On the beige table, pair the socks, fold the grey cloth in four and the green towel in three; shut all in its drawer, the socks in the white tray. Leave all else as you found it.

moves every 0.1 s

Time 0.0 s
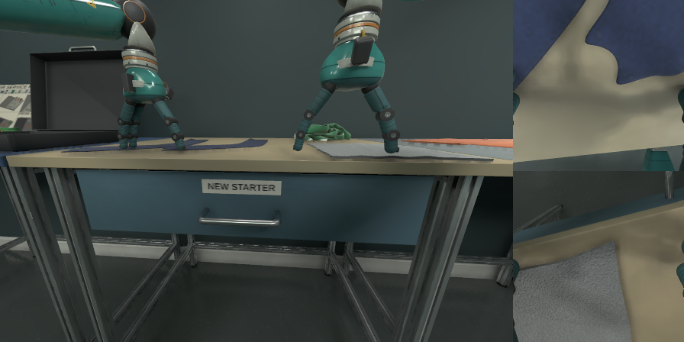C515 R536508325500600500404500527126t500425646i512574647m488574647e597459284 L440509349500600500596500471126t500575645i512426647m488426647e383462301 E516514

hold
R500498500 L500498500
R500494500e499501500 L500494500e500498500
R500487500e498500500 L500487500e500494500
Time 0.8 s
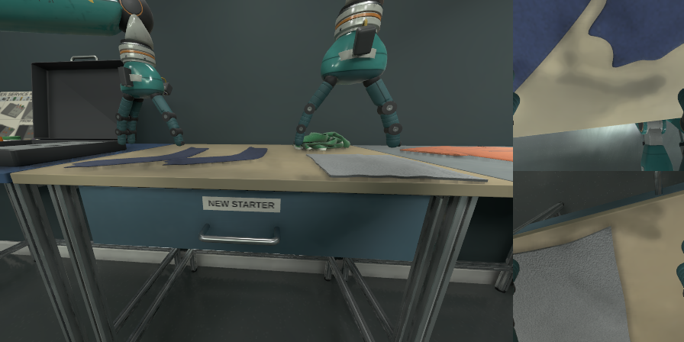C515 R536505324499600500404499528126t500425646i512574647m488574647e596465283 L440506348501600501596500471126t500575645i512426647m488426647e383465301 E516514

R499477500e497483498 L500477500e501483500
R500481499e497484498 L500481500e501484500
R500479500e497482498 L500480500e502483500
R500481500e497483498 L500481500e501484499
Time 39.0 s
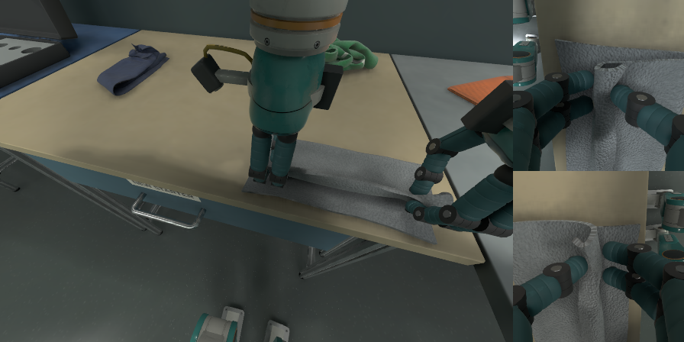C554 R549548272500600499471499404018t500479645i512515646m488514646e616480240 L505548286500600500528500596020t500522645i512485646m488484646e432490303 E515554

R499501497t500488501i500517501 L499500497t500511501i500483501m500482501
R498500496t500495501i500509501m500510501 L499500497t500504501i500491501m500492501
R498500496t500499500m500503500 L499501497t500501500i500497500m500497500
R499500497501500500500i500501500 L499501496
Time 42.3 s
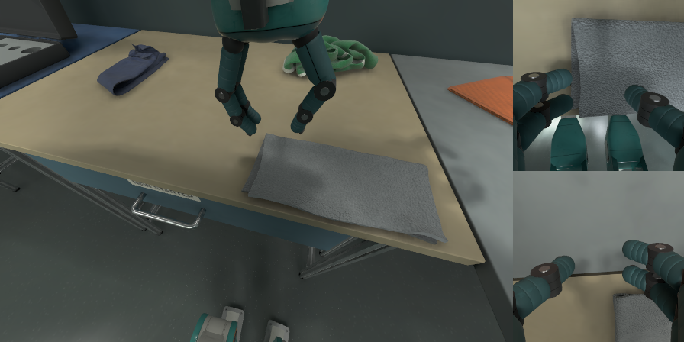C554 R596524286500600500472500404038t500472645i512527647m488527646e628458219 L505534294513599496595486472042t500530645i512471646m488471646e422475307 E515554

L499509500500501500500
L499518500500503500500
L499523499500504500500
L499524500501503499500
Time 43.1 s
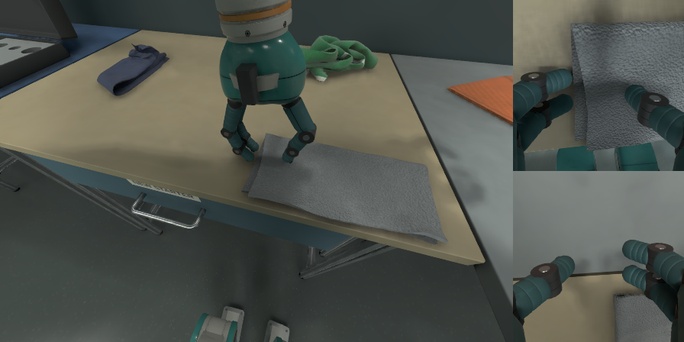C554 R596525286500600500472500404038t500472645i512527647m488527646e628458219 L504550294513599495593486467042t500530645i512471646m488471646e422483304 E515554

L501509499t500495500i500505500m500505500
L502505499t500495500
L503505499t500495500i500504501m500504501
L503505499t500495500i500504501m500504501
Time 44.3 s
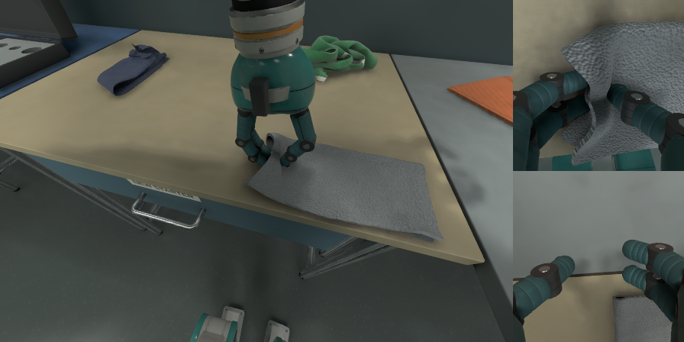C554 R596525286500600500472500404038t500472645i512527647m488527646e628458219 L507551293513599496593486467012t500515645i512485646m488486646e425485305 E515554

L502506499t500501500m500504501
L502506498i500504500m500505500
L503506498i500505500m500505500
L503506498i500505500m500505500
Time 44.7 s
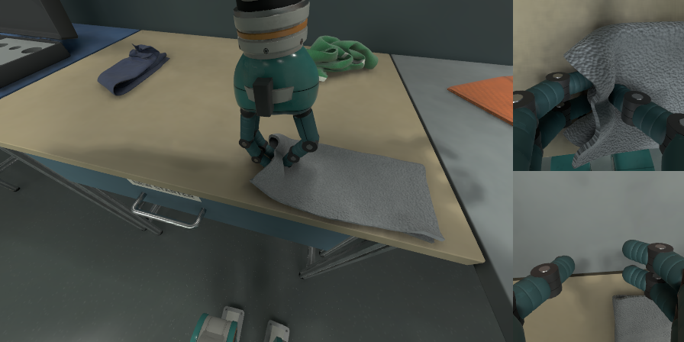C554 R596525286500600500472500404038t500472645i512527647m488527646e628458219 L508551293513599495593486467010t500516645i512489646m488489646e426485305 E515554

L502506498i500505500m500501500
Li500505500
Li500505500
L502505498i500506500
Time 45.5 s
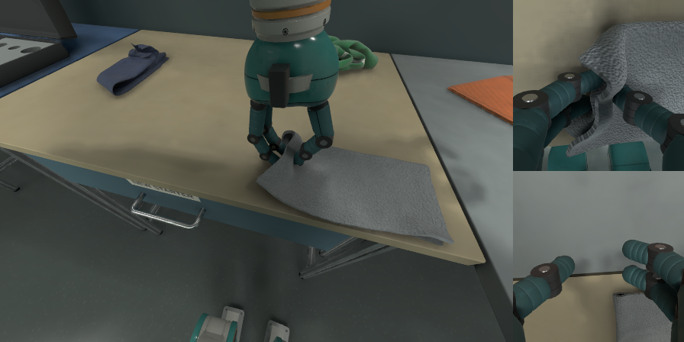C554 R596524286500600500472500404038t500472645i512527647m488527646e628458219 L511547291512599496593487466008t500518646i512496647m488489647e429483306 E515554

L506488497t500475488i500518490m500518491
Lm500515493
Lt500478489
hold
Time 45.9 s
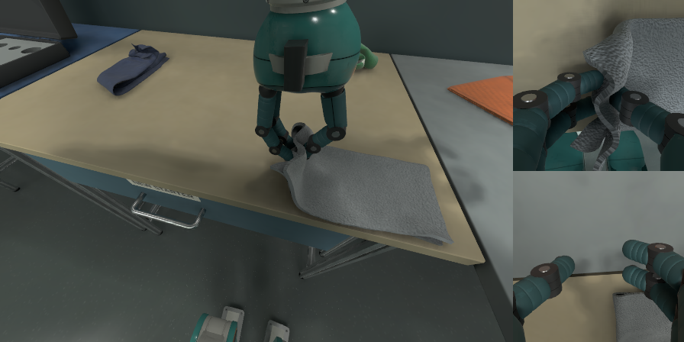C554 R596524286500600500472500404038t500472645i512527647m488527646e628458219 L512544291512599495593487466003t500515645i512496647m488494645e432482306 E515554

R500501500
hold
hold
L506496498501500501500
L515489495
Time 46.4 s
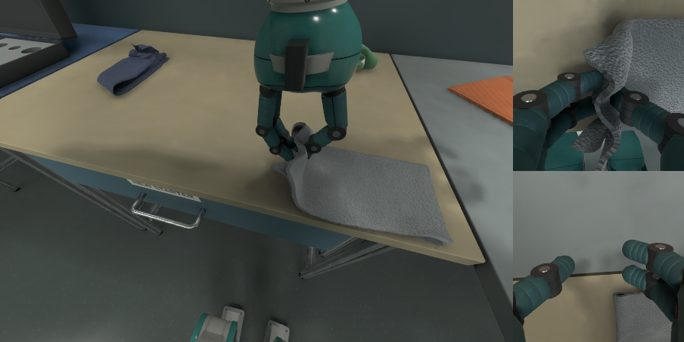C554 R596525286500600500472500404038t500472645i512527647m488527646e628458219 L513543290511599496593488466003t500515645i512496647m488494645e433481306 E515554

L525481491501500502500
L531478489501500504500
L536483488501500504500
L537494487501500504500
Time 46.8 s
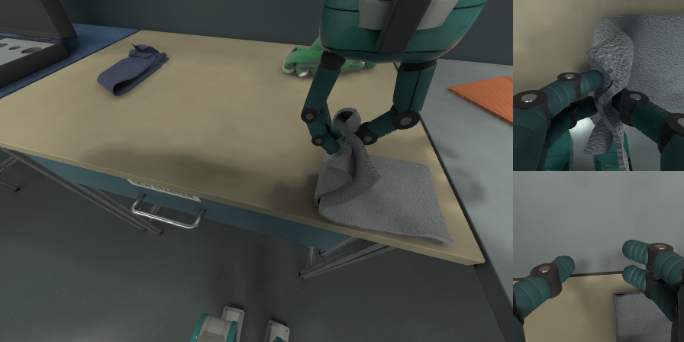C554 R596525286500600500472500404038t500472645i512527647m488527646e628458219 L526535286507600498594493466002t500515645i512496647m488494645e449477306 E515554

L536505487501500503500
L534513488501500503500
L529517490501500502500
L521517493501500502500
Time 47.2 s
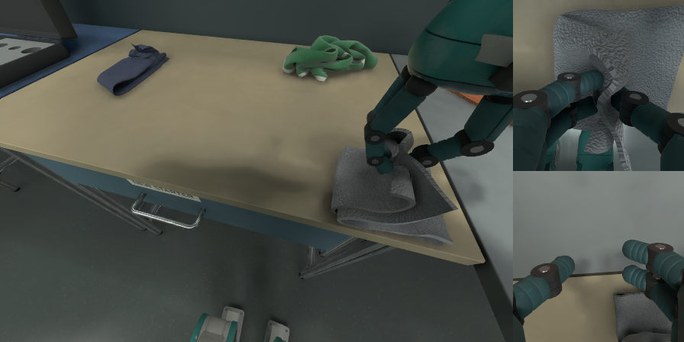C554 R596525286500600500472500404038t500472645i512527647m488527646e628458219 L540539281502600499594498466002t500514645i512496647m488494645e466478301 E515554

L516517495501500501500
L512516496
L509512496501500500500t500484492i500512493m500508496
L505505498t500498497i500495498m500494500
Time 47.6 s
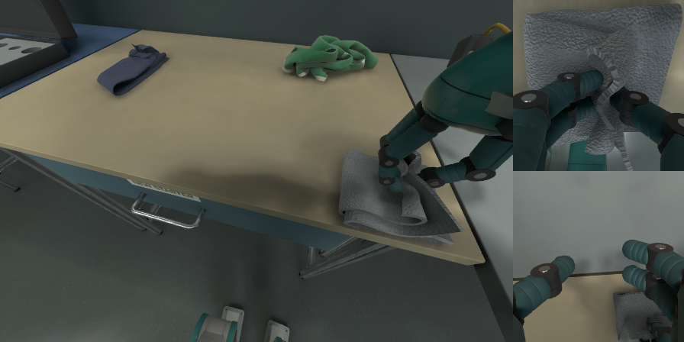C554 R596525286500600500472500404038t500472645i512527647m488527646e628458219 L546546278500600500594500466003t500514645i512495647m488494645e473481297 E515554

L503501499500500500500t500512500i500484499m500481502
L503500499t500516501i500478500m500479502
L503500499t500517501i500477500m500482501
L503500499t500507500i500488500m500492500
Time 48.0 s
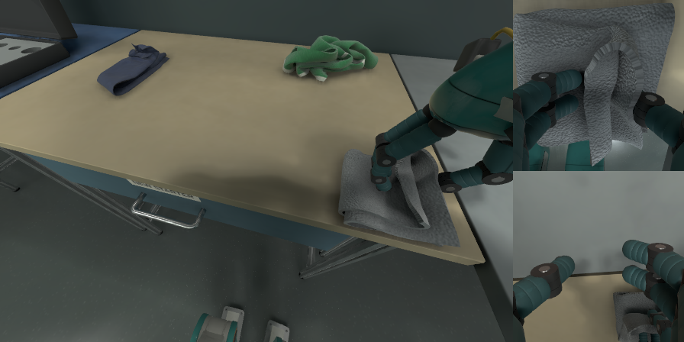C554 R596525286500600500472500404038t500472645i512527647m488527646e628458219 L547546278500600500594500466037t500529645i512475646m488473647e474481296 E515554

L503500499t500502500i500496500
L503500499
L503500499t500498500i500502500m500502500
L503500499t500494499i500504499m500505499
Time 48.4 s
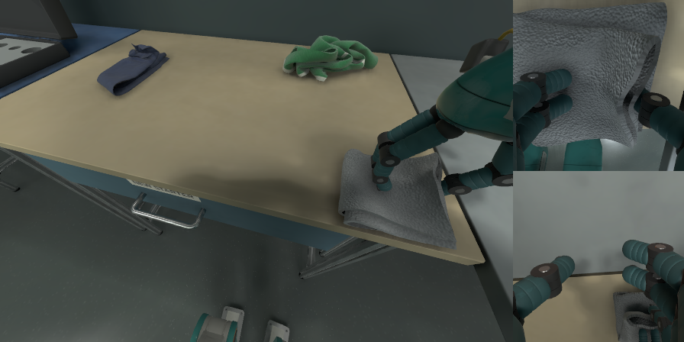C554 R596525286500600500472500404038t500472645i512527647m488527646e628458219 L549546278500600500594500466042t500531645i512471646m488471646e476481295 E515554

L503500499m500505499
L503500499i500503500
L502500499t500503501i500498501m500497501
Li500497501m500496501
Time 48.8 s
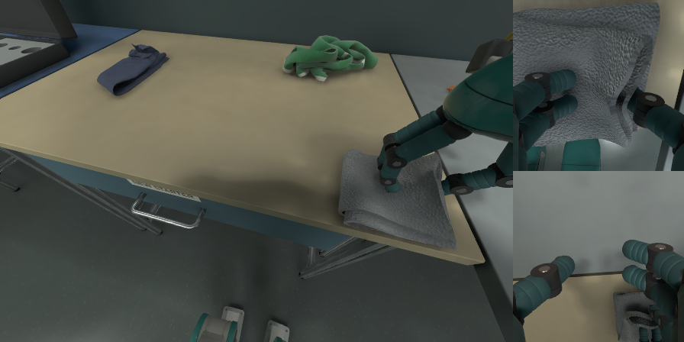C554 R596525286500600500472500404038t500472645i512527647m488527646e628458219 L550546277500600500594500466034t500526644i512474646m488475646e477481295 E515554

Lt500504501m500496501
hold
Rt500498500i500502500m500502500
Rt500494500i500506500m500506500 L503494499
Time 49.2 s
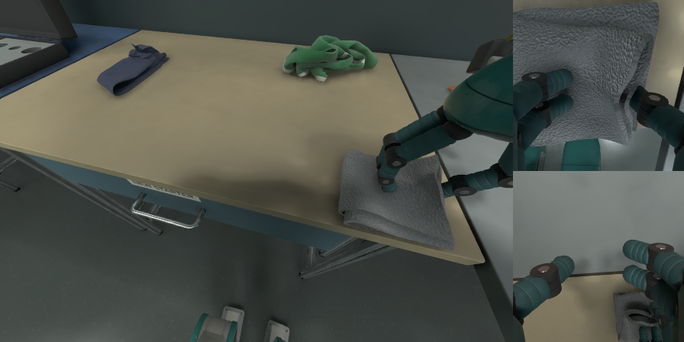C554 R596525286500600500472500404040t500471645i512528647m488528646e628458219 L550546277500600500594500466041t500530645i512472646m488471647e477481295 E515554

Rm500505500 L508486497t500499500i500501500m500502500
L511480500500501500500t500498500
L510476505501501499500t500489497i500508498m500509498
R496501505501506501500 L504478518502503497500t500496500i500504500m500503500
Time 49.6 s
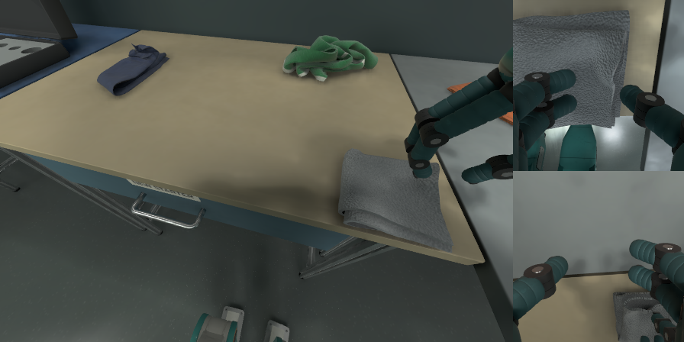C554 R596525286500600500470500404049t500466645i512533647m488532646e628458219 L554537278501600501594499465030t500524644i512476645m488476646e480476294 E515554

R490501511502515501500 L497482534503504495500t500494499i500505500m500505499
R485502517503523501500e495503516 L492486544504505494500t500502501i500498501m500499501
R481502522504529501500 L490489548505506494500t500502501i500499501
R479502524504532501500 L490494549505506494500
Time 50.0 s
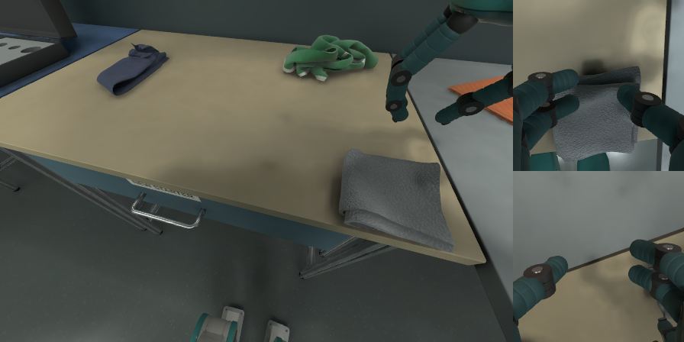C554 R589525295499600505438504422049t500466645i512533647m488533646e626460225 L551531298510599507590494457031t500524645i512476647m488477647e472471300 E515554

R479502524504533501500 L490497550505505494500
R479503524505533501500 L490500550505505494500
R479503524505533501500 L490502550505506493500
R482502521504529501500 L489504550505506493500
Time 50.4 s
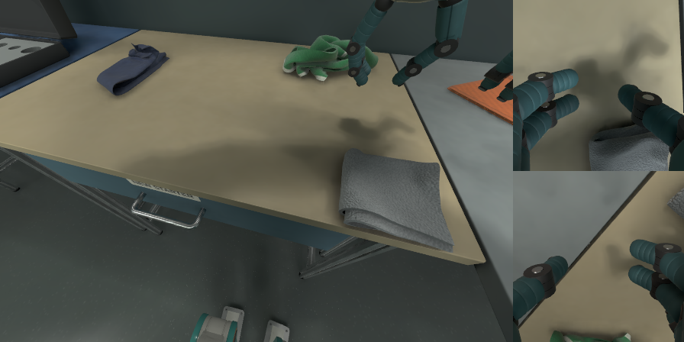C554 R580527305502599511408506461049t500466645i512533647m488533646e622464236 L547531320520597512585488449032t500525645i512476647m488476647e461471305 E515554

R485502517503524501500 L489505549505506494500
R491501511503515501500 L490506548505506494500
R496500504502506500500 L491507545504505494500
L492506539504504495500
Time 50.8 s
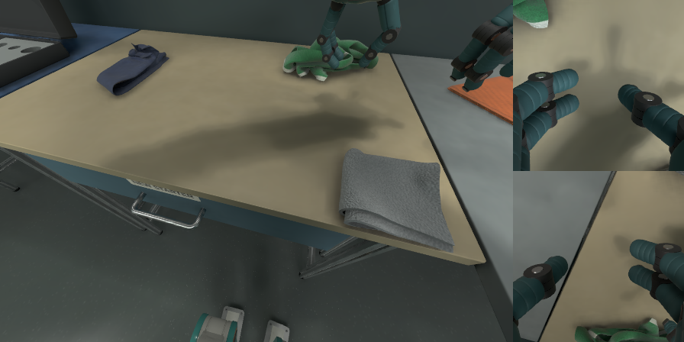C554 R577527309504599514402507479049t500466645i512533647m488533646e618466241 L543534341530594516580485441032t500525645i512476647m488476647e455473306 E515554

L494505531504503496500
L496504519502502497500
hold
hold
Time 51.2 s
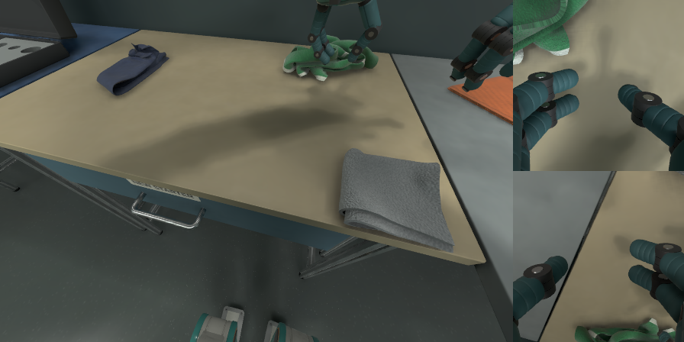C554 R577527309504599514402507479049t500466645i512533647m488533646e618466241 L542535347534593517577483439032t500525645i512476647m488476647e454474306 E515554

hold
hold
hold
hold
B503505500
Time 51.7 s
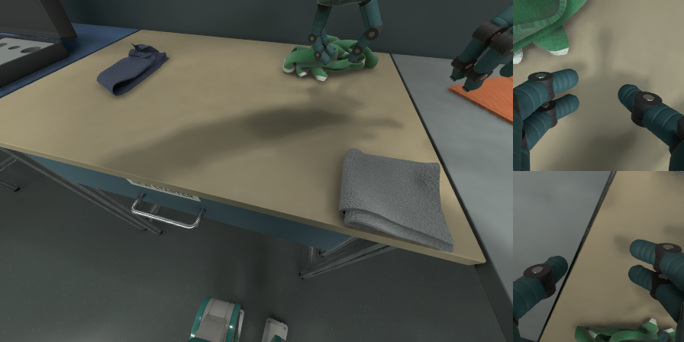C554 R577527309504599514402507479049t500466645i512533647m488533646e618466241 L542535347533593518578484439032t500525645i512476647m488476647e454474306 E515554

B508512500
B513519499
B517525499
B520530499
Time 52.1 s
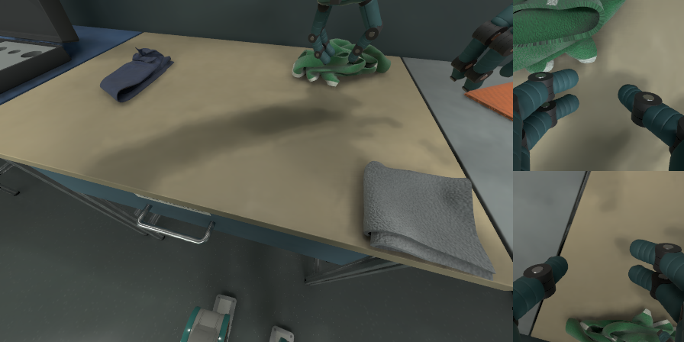C554 R577527309504599514402507479049t500466645i512533647m488533646e620466239 L542535347533593518578484439032t500525645i512476647m488476647e455474304 E515554

B522532500
B522532500
B521531499
B519528499
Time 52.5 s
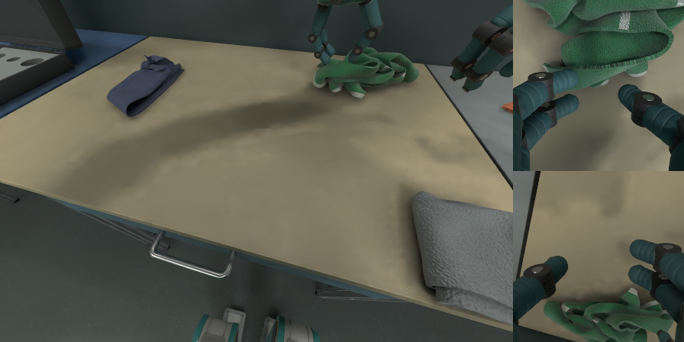C554 R577527309504599514402507479049t500466645i512533647m488533646e620466239 L542535347534593517578483439032t500525645i512476647m488476647e456474304 E515554

B516523499
B512518500
B507511500
R501500499
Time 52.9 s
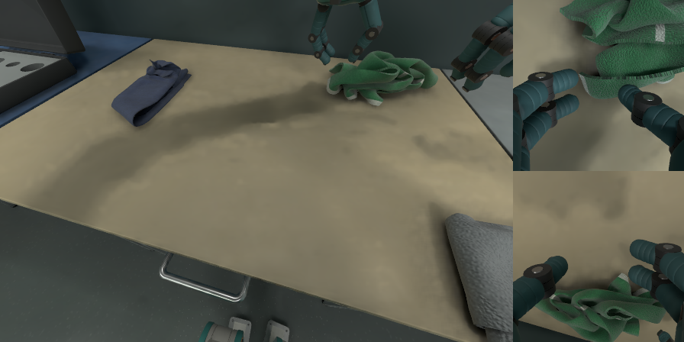C554 R577527309504599514402507479049t500466645i512533647m488533646e619466240 L542535347534593517578483439032t500525645i512476647m488476647e455474305 E515554

hold
hold
hold
hold
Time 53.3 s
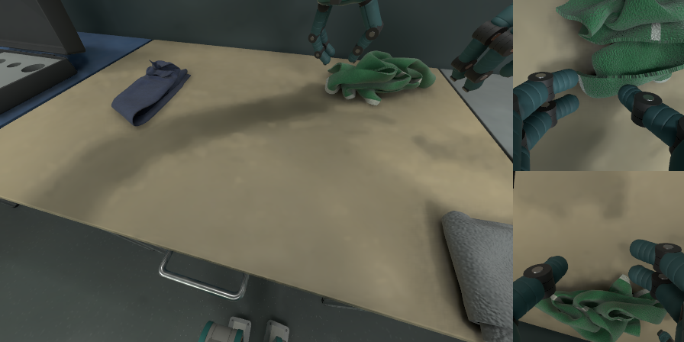C554 R577527309504599514402507479049t500466645i512533647m488533646e618466240 L542535347533593517578483439032t500525645i512476647m488476647e454474306 E515554

hold
hold
L500501500
L499508500
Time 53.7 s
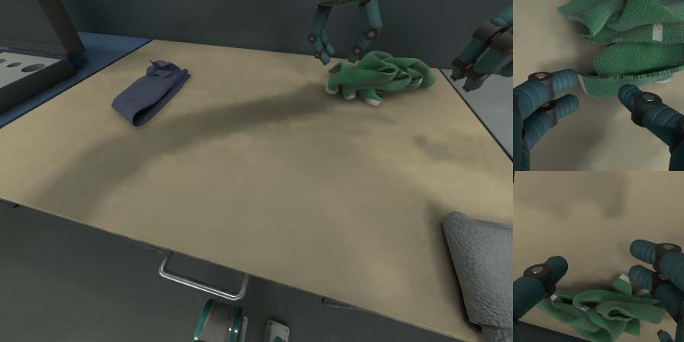C554 R577527309504599514402507479049t500466645i512533647m488533646e618466241 L542535347533593518578484439032t500525645i512476647m488476647e454474306 E515554

L499515500
L499520499
L498521499
L498520500
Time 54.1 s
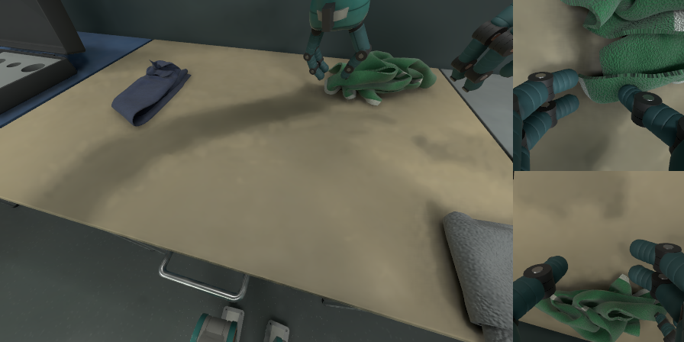C554 R577527309504599514402507479049t500466645i512533647m488533646e618466241 L541544347533593517578483439032t500525645i512476647m488476647e455478305 E515554

L499517501
L500516500
L500513500
L500508500
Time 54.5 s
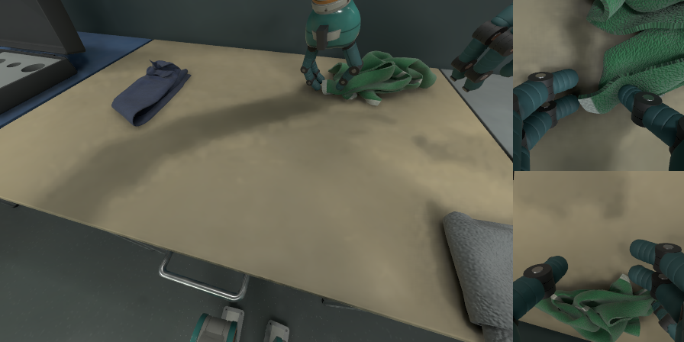C554 R577527309504599514402507479049t500466645i512533647m488533646e618466241 L541549347534593518578483439031t500525645i512476647m488477646e456482304 E515554

hold
L500504499
Lt500496500i500505500m500503501
L500504499500500500500t500495500m500504501
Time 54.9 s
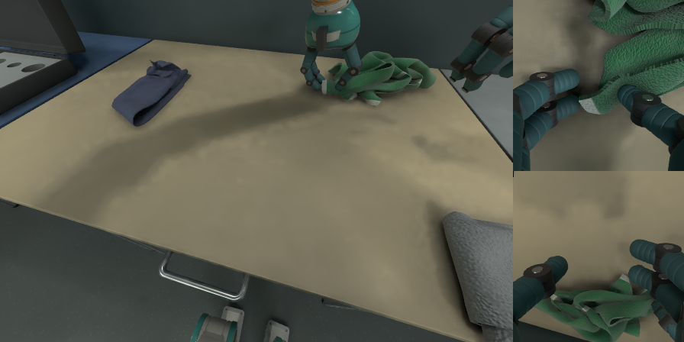C554 R577527309504599514402507479049t500466645i512533647m488533646e618466241 L541549347533593518578484439028t500523645i512478647m488479646e456482304 E515554

Lt500495500i500506500
Lt500495500i500506500m500504501
Lt500495500i500506500m500504501
Lt500495500i500506500m500504501
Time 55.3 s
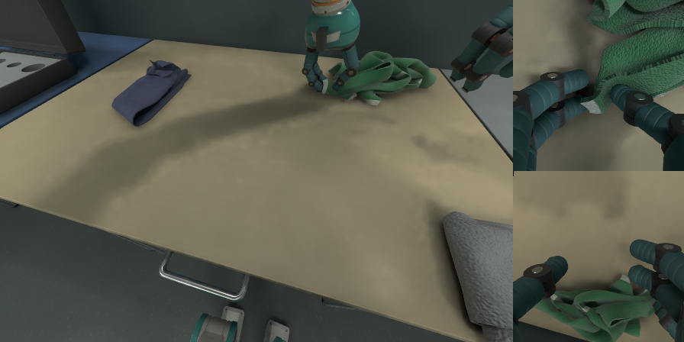C554 R577527309504599514402507479049t500466645i512533647m488533646e619466241 L541550347533592518578484439015t500517646i512485647m488485646e456482304 E515554

Lt500495500i500506500m500504501
Lt500495500i500506500m500504501
Lt500495500i500506500m500504501
Lt500494499i500506499m500505500
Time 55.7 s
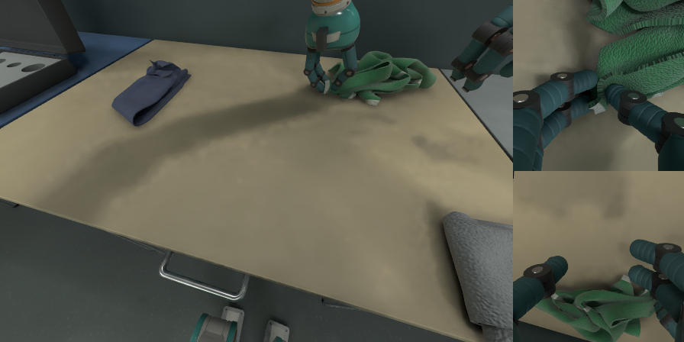C554 R577527309504599514402507479049t500466645i512533647m488533646e619466241 L541550347534592518578484439006t500513646i512492647m488489647e456482304 E515554

Lt500494500i500506500m500505500
Lt500498499i500506499m500506499
Li500506499m500506499
Li500506499m500506500
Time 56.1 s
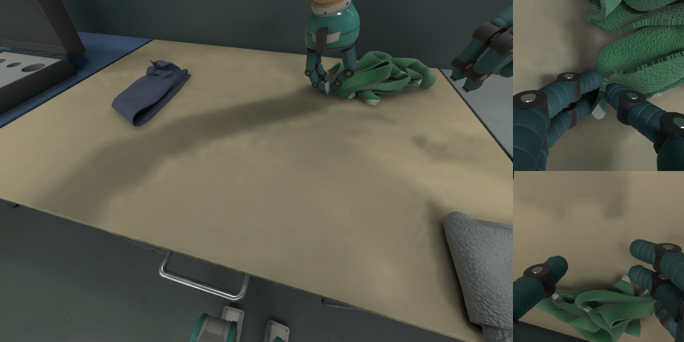C554 R577527309504599514402507479049t500466645i512533647m488533646e619466241 L541550347534592518578484439002t500513646i512496647m488493647e456482304 E515554

hold
Lt500498499m500506500
Lt500494498i500505498m500504499
Lt500485494i500511494m500510495
Lt500477489i500517491m500515492
Lt500475487i500519490m500517491
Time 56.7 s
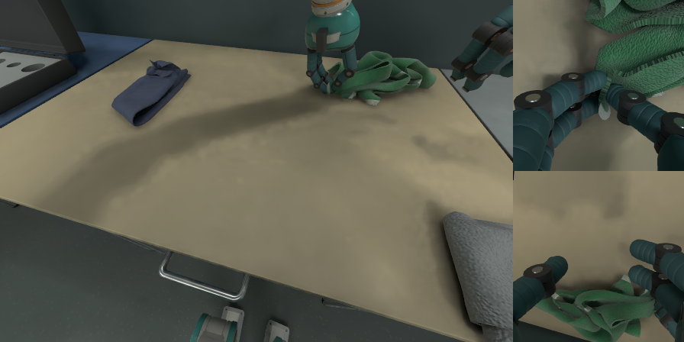C554 R577527309504599514402507479049t500466645i512533647m488533646e618466241 L542550347534592518577483439000t500513646i512499647m488497647e456482304 E515554

Li500518490
Lm500516491
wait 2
L499500500
L496492498
L494482497
L492475496499498500500t500482491i500513493m500512494
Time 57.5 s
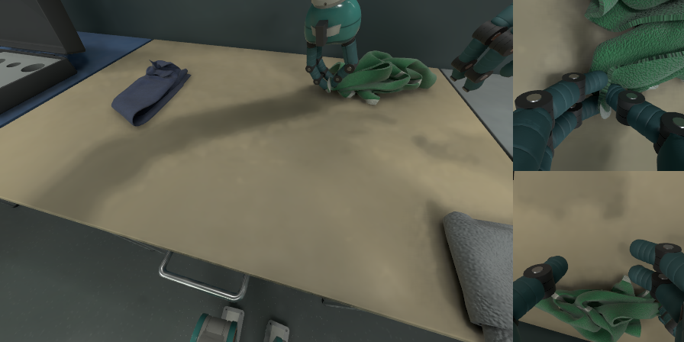C554 R577527309504599514402507479049t500466645i512533647m488533646e618466240 L540546346534592518578484439000t500512646i512499647m488497646e453480305 E515554

L491473495497495499500t500489495i500509496m500507497
L489476494495490498500
L488480494492486498500
L488484495491484497500
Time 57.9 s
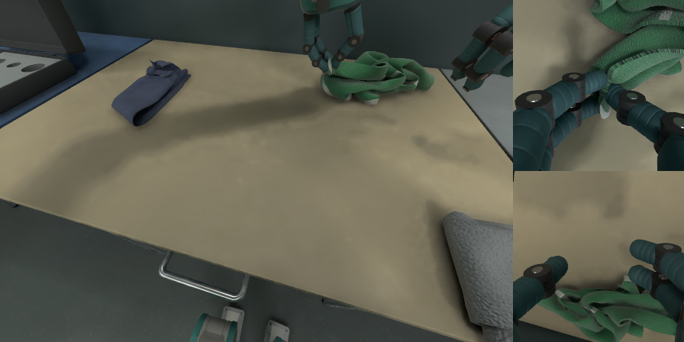C554 R577527309504599514402507479049t500466645i512533647m488533646e619466241 L535536344533593516585478452000t500512646i512499647m488497647e446475307 E515554

L489487496491484497500
L490490496491484497500
L490491496491484497500
L490491497491484497500
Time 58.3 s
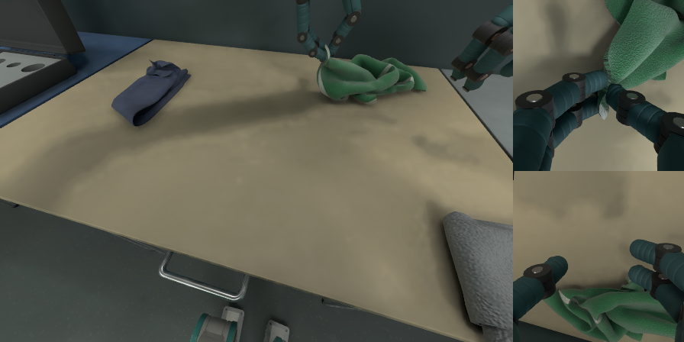C554 R577527309504599514402507479049t500466645i512533647m488533646e618466240 L531530342535593512592469477000t500512646i512499647m488497646e440474308 E515554

L490491497491484497500i500508496
L490491497491484497500
R499501500 L490491496491484497500
R491502501 L490491496491483497500
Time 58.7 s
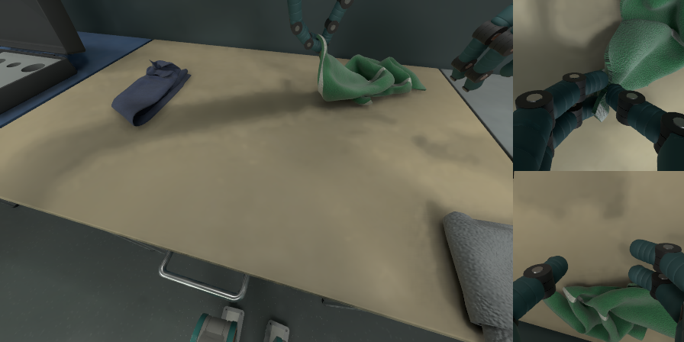C554 R577527309504599514402507479049t500466645i512533647m488533646e618466241 L526526341536593508593463505000t500512646i512499647m488497646e435473308 E515554

R481505503 L490491496491483497500
R471507505 L489492497491484497500
R465509506 L490491497491484497500
R462509507 L490491497491484497500
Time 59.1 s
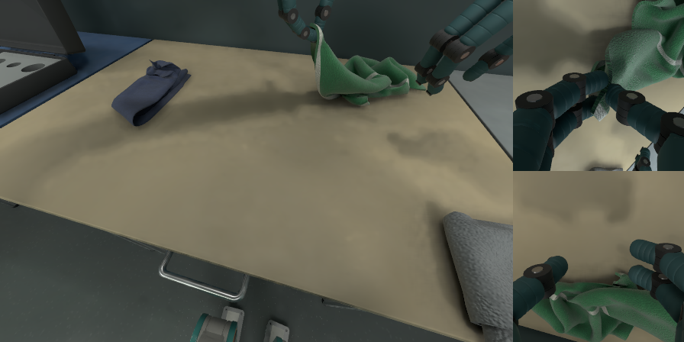C554 R565530311504599514402507479049t500466645i512533647m488533646e613470247 L522522339539592505586462533000t500512646i512499647m488497646e429473308 E515554

R463509506 L490491496491484497500
R469507505 L490491496491484497500
R477506504 L491492497492485497500
R488503502 L494495498495491498500
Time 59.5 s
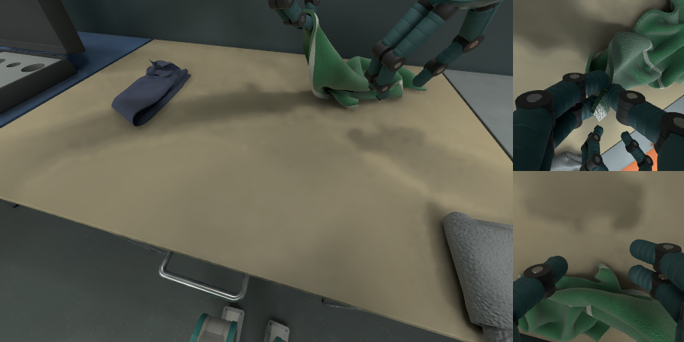C554 R551533314504599514402507479049t500466645i512533647m488533646e605473256 L518518337542591503573464557000t500512646i512500646m488497646e424473307 E515554

hold
hold
R500501500
hold
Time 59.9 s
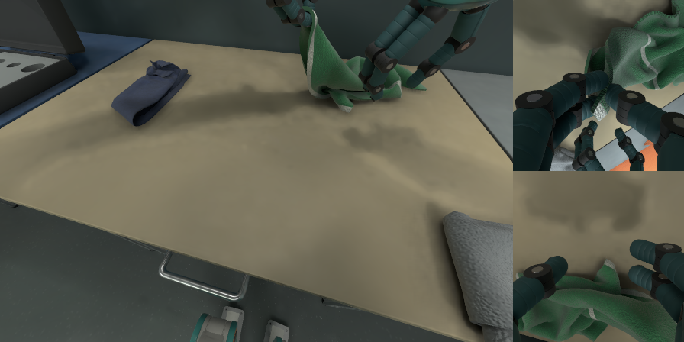C554 R551533314504599514402507479049t500466645i512533647m488533646e604473256 L517518337543590503572464560000t500512646i512500646m488497646e423473307 E515554

R500501501
R499505507498500500500t500504500i500497500m500497500
R496511515496501501500t500502500i500498500m500498500
R494517524495501502500t500503500i500497500m500497500
